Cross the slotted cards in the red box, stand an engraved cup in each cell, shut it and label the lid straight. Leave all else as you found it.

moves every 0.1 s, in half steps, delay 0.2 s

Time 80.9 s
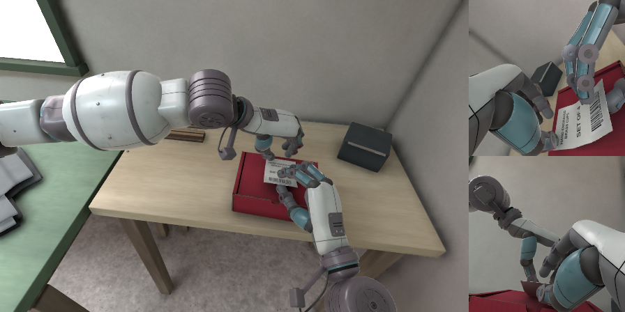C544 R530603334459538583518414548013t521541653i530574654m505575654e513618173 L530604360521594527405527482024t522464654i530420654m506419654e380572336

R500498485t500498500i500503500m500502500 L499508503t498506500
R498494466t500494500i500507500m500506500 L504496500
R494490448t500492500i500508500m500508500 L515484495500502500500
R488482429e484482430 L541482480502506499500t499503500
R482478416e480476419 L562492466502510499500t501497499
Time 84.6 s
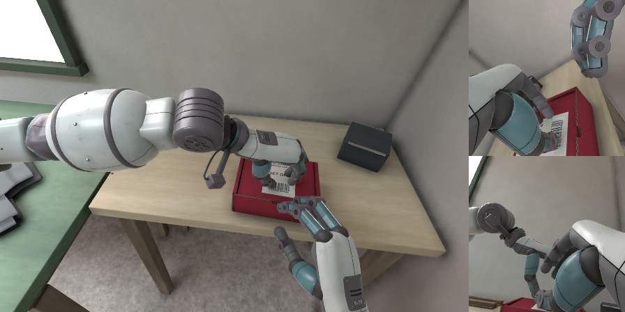C544 R525595305459538583518414548029t521533653i530583654m505583654e503610146 L529604338525595517405528485024t522464653i530420654m506419654e378577332

L542512492
L523522497
L504518500
Lt500502500i500497500m500498500
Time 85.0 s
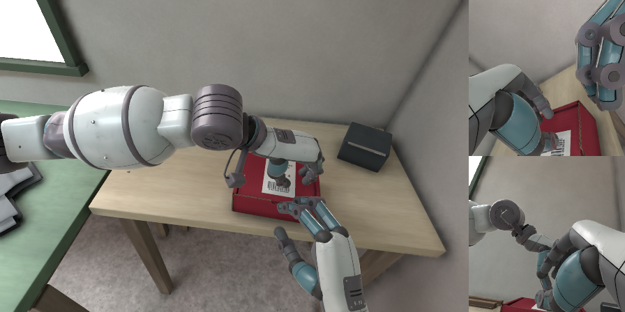C544 R525595305460538583518414548029t521533653i530583654m505583654e502610146 L537603337525595517405527485024t522464653i530420654m506419654e386577332

L498490501t500507500i500494500m500494500
L498476501t500508500i500492500m500493500
L492452501
L479436503
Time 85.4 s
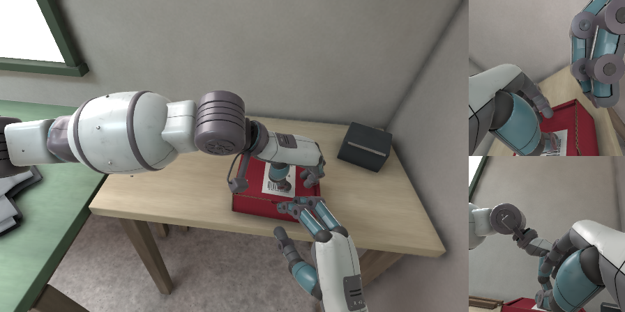C544 R525595305459538583518414548029t521533653i530583654m505583654e502610146 L538604337525595517405528485029t521467653i530417654m506417654e386578332

L465426505m500499500e476460526
L457426506
L461438506
L474458505498500501500
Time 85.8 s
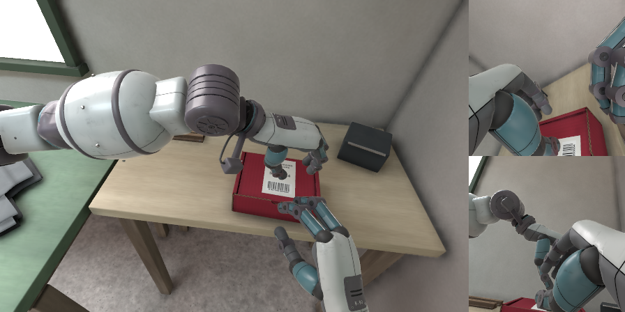C544 R525595305459538583518414548029t521533653i530583654m505583654e502610146 L534593337525595517405528485040t521472653i530412654m506412654e384573335

L488480503
L496492502
hold
hold
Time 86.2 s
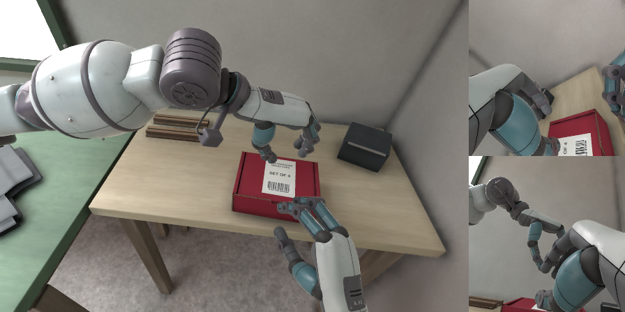C544 R525595305459538583518414548029t521533653i530583654m505583654e502610146 L528583338525595516405528485040t521472653i530412654m506412654e379568338

hold
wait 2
R499500498
hold
hold
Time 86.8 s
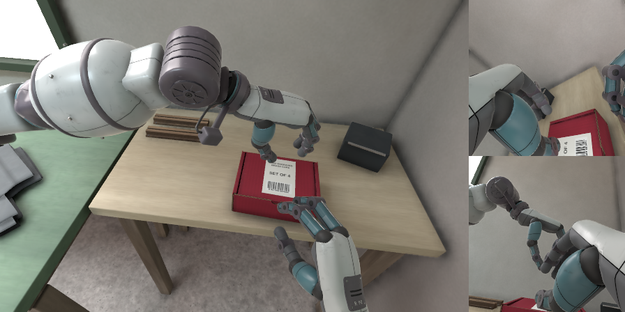C544 R525595305459538583518414548029t521533653i530583654m505583654e502610146 L528583338525595516405528485041t521472653i530412654m506412654e379568338

hold
hold
hold
hold
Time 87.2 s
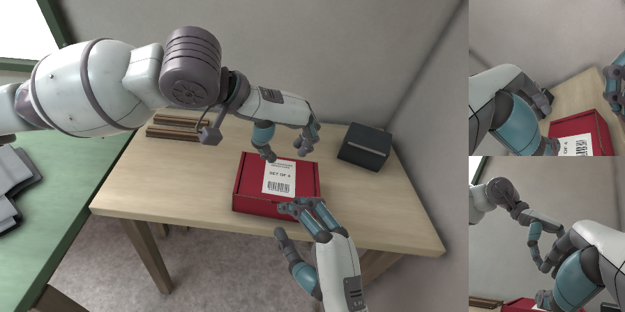C544 R525595305459538583518414548029t521533653i530583654m505583654e502610145 L528583338525595516405528485041t521472653i530412654m506412654e379568338

hold
hold
hold
hold
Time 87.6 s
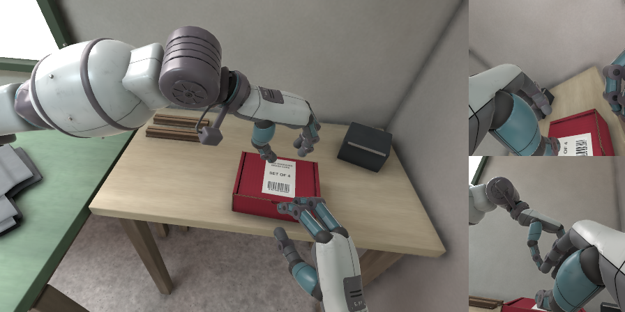C544 R525595305459538583518414548029t521533653i530583654m505583654e502610145 L528583338525595516405528485041t521472653i530412654m506412654e379568338

done
